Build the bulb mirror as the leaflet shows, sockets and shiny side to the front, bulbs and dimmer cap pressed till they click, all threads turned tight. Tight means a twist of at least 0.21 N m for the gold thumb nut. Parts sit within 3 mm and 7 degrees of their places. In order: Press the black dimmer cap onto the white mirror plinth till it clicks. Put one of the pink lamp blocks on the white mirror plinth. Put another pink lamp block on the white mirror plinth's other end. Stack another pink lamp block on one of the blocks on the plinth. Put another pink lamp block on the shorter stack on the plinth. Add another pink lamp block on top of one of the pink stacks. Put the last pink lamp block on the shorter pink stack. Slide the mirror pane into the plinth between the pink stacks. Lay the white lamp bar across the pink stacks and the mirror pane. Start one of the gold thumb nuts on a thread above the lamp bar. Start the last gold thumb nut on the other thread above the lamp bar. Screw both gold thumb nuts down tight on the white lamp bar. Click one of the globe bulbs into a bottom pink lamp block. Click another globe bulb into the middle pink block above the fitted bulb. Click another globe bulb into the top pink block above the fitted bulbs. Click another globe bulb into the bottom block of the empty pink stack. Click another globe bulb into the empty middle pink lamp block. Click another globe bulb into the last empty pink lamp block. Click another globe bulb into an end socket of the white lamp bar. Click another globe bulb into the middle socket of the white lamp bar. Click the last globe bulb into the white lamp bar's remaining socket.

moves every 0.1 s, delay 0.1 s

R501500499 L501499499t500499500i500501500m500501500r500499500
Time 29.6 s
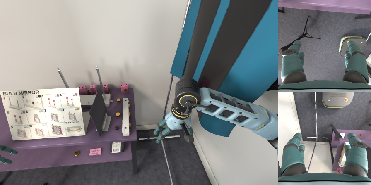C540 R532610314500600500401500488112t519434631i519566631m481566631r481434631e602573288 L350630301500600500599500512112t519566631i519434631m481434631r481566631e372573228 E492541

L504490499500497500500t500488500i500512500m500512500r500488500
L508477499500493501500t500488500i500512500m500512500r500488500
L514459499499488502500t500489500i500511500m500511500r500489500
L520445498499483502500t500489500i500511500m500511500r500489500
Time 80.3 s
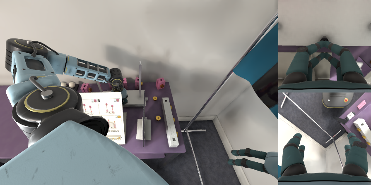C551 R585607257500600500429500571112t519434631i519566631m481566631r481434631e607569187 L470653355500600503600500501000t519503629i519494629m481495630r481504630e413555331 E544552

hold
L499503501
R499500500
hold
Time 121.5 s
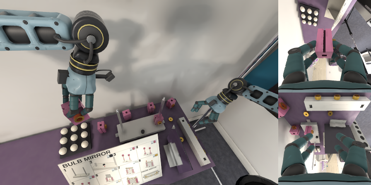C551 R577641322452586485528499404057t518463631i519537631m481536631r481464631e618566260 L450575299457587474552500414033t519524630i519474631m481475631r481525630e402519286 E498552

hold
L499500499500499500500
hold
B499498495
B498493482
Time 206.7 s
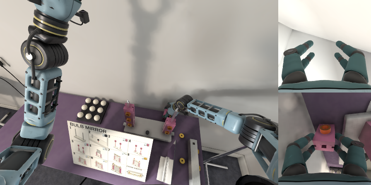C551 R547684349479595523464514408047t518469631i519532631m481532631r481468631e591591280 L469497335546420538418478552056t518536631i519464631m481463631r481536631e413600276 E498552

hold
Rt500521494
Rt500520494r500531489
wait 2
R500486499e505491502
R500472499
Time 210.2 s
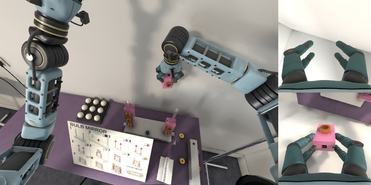C551 R534601354514595527401514502044t518471630i519531631m481531631r481471631e588563297 L469497335546420538418478552056t518536631i519464631m481463631r481536631e414601275 E498552

hold
B499500499
B493503490
B482508473
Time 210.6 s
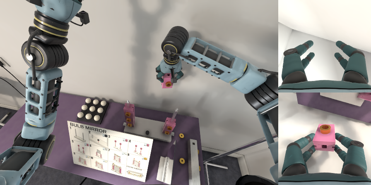C551 R534601355514595527401514502044t518471630i519531631m481531631r481471631e588563297 L469497335546420538418478552056t518536631i519464631m481463631r481536631e414601275 E498552

B470514454
B462517442
B459519439
B462517443
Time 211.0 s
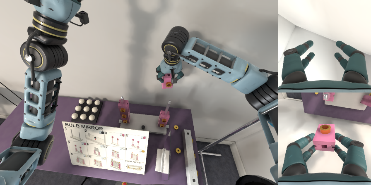C552 R534601353514595527401514502044t518471630i519531631m481531631r481471631e588563295 L469497333546420538418478552056t518536631i519464631m481463631r481536631e413600273 E498552

R498501502 B470514454
B482508471
hold
L500502506
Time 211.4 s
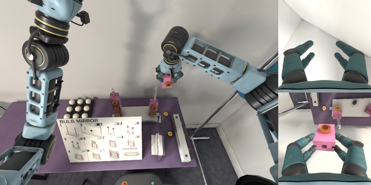C551 R534600356514595528401514502044t518471630i519531631m481531631r481471631e588563300 L469497335546420538418477552056t518536631i519464631m481463631r481536631e415601278 E498552

hold
hold
hold
hold
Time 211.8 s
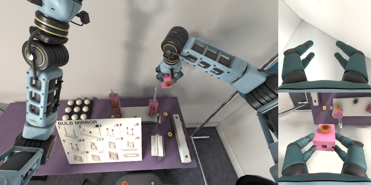C551 R534601355514595527401514502044t518471630i519531631m481531631r481471631e588563296 L469498335546420539418478552056t518536631i519464631m481463631r481536631e415601274 E498552

hold
hold
hold
hold
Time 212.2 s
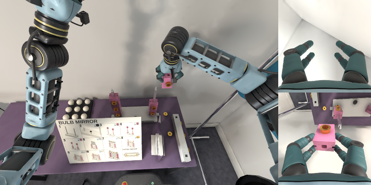C551 R534601355514595528401514502044t518471630i519531631m481531631r481471631e588563297 L469497335546420538418478552056t518536631i519464631m481463631r481536631e415601276 E498552

hold
hold
hold
hold
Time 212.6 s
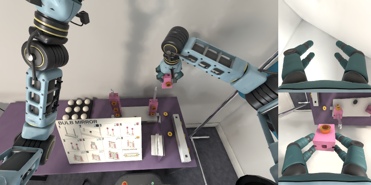C551 R534601354514595528401514502044t518471630i519531631m481531631r481471631e588563297 L469497335546420538418478552056t518536631i519464631m481463631r481536631e414601275 E498552

hold
hold
hold
R487500499500500501500
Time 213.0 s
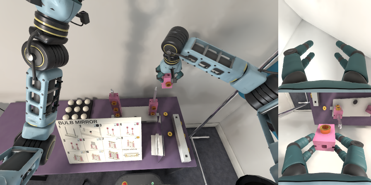C551 R534601355514595527401514502044t518471630i519531631m481531631r481471631e588563297 L469497335546420538418478552056t518536631i519464631m481463631r481536631e415601275 E498552

R475501499
R467504500501500502500
R468507500
R478512500
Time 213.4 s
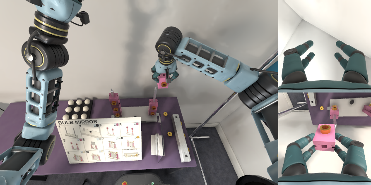C551 R529601355513595527401513502044t518471630i519531631m481531631r481471631e583564299 L469497335546420538418478552056t518536631i519464631m481463631r481536631e414601276 E498552

R489514499
R497516498
R501516498
R501516498
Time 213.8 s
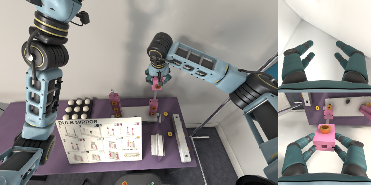C551 R522606355512595528401512502044t518471630i519531631m481531631r481471631e580566300 L469497335546420538418478552056t518536631i519464631m481463631r481536631e415601275 E498552

R501514499
R500509499
hold
hold
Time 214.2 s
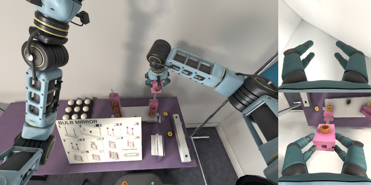C551 R522611355512595528401512502044t518471630i519531631m481531631r481471631e580568300 L469497335546420538418478552056t518536631i519464631m481463631r481536631e415601275 E498552

hold
R501510499
R501522500
R501534500
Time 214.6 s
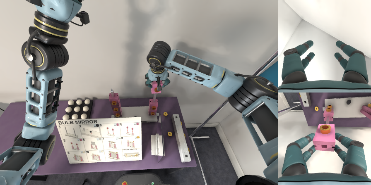C551 R522613355512595528401512502044t518471630i519531631m481531631r481471631e580568300 L469497335546420538418478552056t518536631i519464631m481463631r481536631e415601275 E498552

R501541500
R501545500
R501546500
R501539500
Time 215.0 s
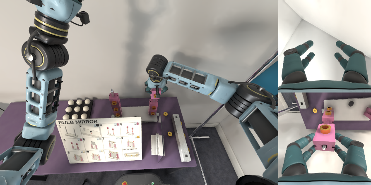C551 R522628356512595528401512502044t519471630i519531631m481531631r481471631e579574298 L469497335546420538418478552056t518536631i519464631m481463631r481536631e415601276 E498552

R501531500
R501522500
R501515500
R501509500
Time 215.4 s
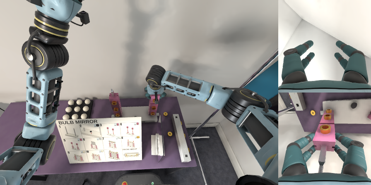C551 R522638356512595528401512502044t519471630i519531631m481531631r481471631e578578297 L469497335546420538418478552056t518536631i519464631m481463631r481536631e415601276 E498552

hold
hold
R501501500500500500500
hold
Rt500515496i500474492m500474492r500524492
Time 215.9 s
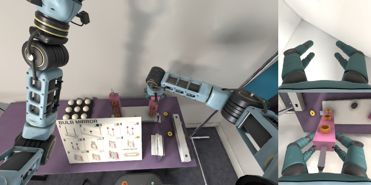C551 R522640356512595528401512502044t519471630i519531631m481531631r481471631e578579297 L469497335546420538418478552056t518536631i519464631m481463631r481536631e415601276 E498552

Rt500505499i500491498m500491498r500508498
Rt500499500i500501500m500501500r500499500
Rt500497500i500503500m500503500r500497500
R501501500t500495500i500505500m500505500r500495500
Rt500489500i500510500m500510500r500489500
Rt500491500i500509500r500491500
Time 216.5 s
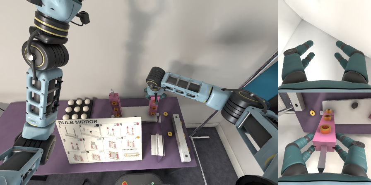C551 R522640356512595528401512502053t519466630i519535631m481535631r481466631e578579296 L469497335546420538418478552056t518536631i519464631m481463631r481536631e415601275 E498552

Ri500505500m500505500
hold
hold
Rt500500501
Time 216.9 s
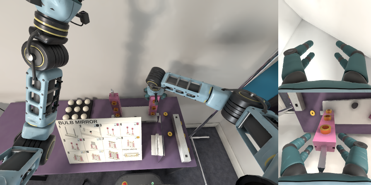C551 R522640356512595528401512502067t519458631i519542631m481542631r481459631e578579296 L469497335546420538418478552056t518536631i519464631m481463631r481536631e415601275 E498552

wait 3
R500487495 L503509507499499505500t500494500i500506500m500506500r500494500
R501474491 L505521517497497511500t500498500i500504500m500504500r500496500
R501461488 L508535529495496518500t500491499i500515498m500515498r500485498
R501455486500499500500 L511544536494495522500t500495500i500505500m500505500r500495500
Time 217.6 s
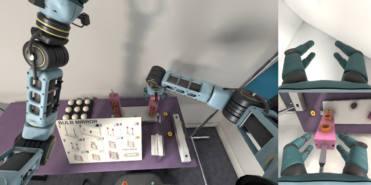C551 R522636355512595528401512502067t519458631i519542631m481542631r481459631e579578296 L470500337549423540418474551050t518533631i519467631m481467631r481533631e414601275 E498552

R503451485499497499500 L511551541494496525500t500495500i500505500m500504500r500496500
R506450484498493498500 L511554542493497527500i500504500m500504500r500497500
R513455485496485496500e516477501 L510557539493499527500t500490498i500517496m500517496r500483496
R519463486495476494500 L510560535492500527500t500496499i500505499m500505499r500495499
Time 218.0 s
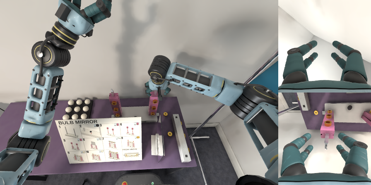C551 R523623351511595529401512499067t519458631i519542631m481542631r481459631e584573297 L473515349564439546424458550037t518527631i519474631m481473631r481527630e411600274 E498552

R524475487494470493500 L509563530491502526500t500501501i500496501m500496501r500503501
R526485487493468492500 L507565526490504525500m500492502
R526493488493467492500 L506567522488505524500r500506502
R525497488493467492500 L506568518488506524500
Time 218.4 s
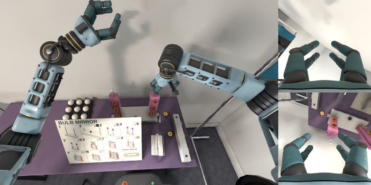C551 R530610345510596526408518467067t519458631i519542631m481542631r481459631e592566294 L478539363581469549443440556031t518525631i519477630m481477630r481523630e406596276 E498552

R525499488493467493500 L510568511488508524500
R525499488494468493500 L517566504490510525500e501489511
R525499488494468494500 L528560493492512527500e505489514
R525500488494467494500 L538553483495514527500e508488516
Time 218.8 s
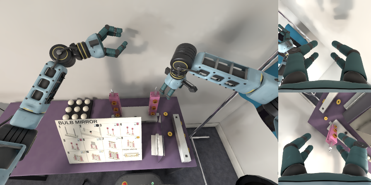C551 R539610341508597522430521432067t519458631i519542631m481542631r481459631e599563289 L481564368590500543467435568034t518526631i519475631m481475631r481525631e404592278 E498552

R525500489494467494500 L547541472499516526500e510488518
R524500488494467495500 L553530464502518524500
R524499488494467495500 L556521459504519522500
R524499488495467495500 L556515457505520520500
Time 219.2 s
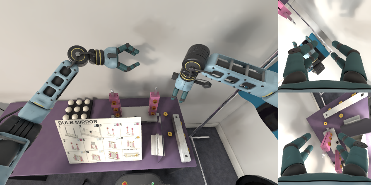C551 R547610337507598518463519409067t519458631i519542631m481542631r481459631e606561283 L496581360592529526501431573035t518526631i519475631m481475631r481525631e407588283 E498552

R524500489495467496500 L556514456506520519500
R523501489495467496500 L556514456507520519500
R521503489495466496500 L555517454508519520500
R520505490495466496500 L551521453509519521500
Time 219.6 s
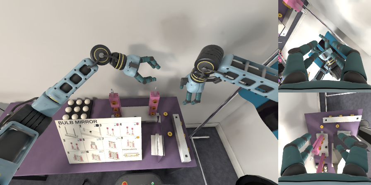C551 R555610334505599514503514401067t519458631i519542631m481542631r481459631e611559277 L516587344587549508534431564035t518526631i519475631m481475631r481525631e415584290 E498552

R518508491495466497500 L542528451512517523500
R515510492495466497500 L531534452514515525500
R513513493496466498500 L515540455517512526500
R511516493496467498500 L502543459517511527500
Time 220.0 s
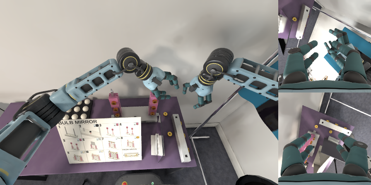C551 R562613331504599510543508410067t519458631i519542631m481542631r481459631e614558271 L531597328571571500563437544035t518526631i519475631m481475631r481525631e425580296 E498552

R509519494496467498500 L493544463515511527500
R507521495496466498500 L491544466512513528500
R506523496496466499500 L490543468508515529500
R506524497497466499500 L491542470504516529500
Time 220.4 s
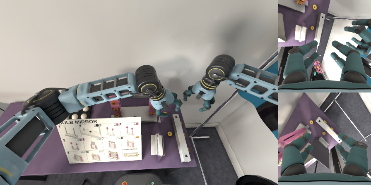C551 R565619329503600506575502434067t519458631i519542631m481542631r481459631e616559269 L530613315545589507586454523035t518526631i519475631m481475631r481525631e431576299 E498552

R506525497497466500500e500503499 L492539472500516528500
R505524496497467500500e499502501 L492534475498516525500
R504523496497469500500 L493526479496514519500
R503521497498471500500 L494519484496511514500
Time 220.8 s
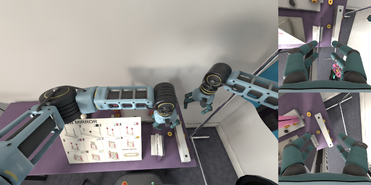C551 R568628328501600503595500469067t519458631i519542631m481542631r481459631e615561268 L526627305515599504599485504035t518526631i519475631m481475631r481525631e442574299 E498552

R503517497498476500500 L496511490497506508500
R502512498499482501500
R501506498499490501500 L499501498
hold
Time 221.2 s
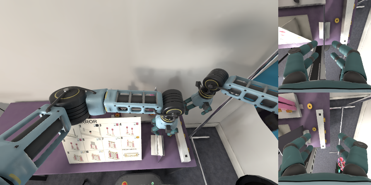C551 R569634327500600500600500497067t519458631i519542631m481542631r481459631e615562269 L525632302502600500600498494035t518526631i519475631m481475631r481525631e447575299 E498552

R499500499500499500500
hold
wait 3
R498499498 L497500499
hold
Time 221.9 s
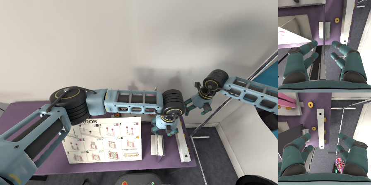C551 R569635327500600500600500503067t519458631i519542631m481542631r481459631e615562269 L525633301502600500600498494035t518526631i519475631m481475631r481525631e447575299 E498552

hold
L498500499
hold
hold
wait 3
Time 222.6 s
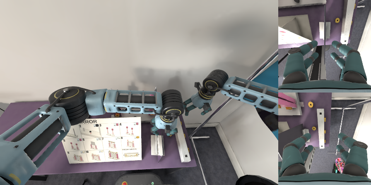C551 R569635327500600500600500503067t519458631i519542631m481542631r481459631e615562269 L524633302502600500600498494035t518526631i519475631m481475631r481525631e447575299 E498552

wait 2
L499501499
L499509500500500499500
L499518501500501498500
L499525501
L500526501
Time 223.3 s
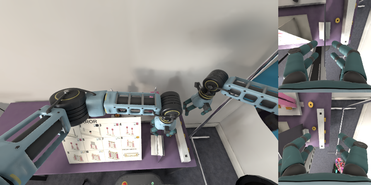C551 R569635327500600500600500503067t519458631i519542631m481542631r481459631e615562269 L524637302503600499600497494035t518526631i519475631m481475631r481525631e446576298 E498552

L500525500
L500522499
L500515499
hold
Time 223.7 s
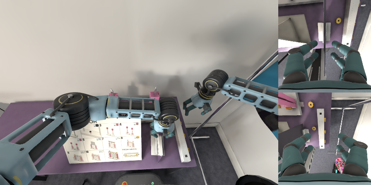C551 R569635327500600500600500503067t519458631i519542631m481542631r481459631e615562269 L525645302504600499600496493035t518526631i519475631m481475631r481525631e447579297 E498552

hold
hold
Lt500495500i500505500m500504500r500495500
hold
Lt500494500i500505500m500504500r500494500
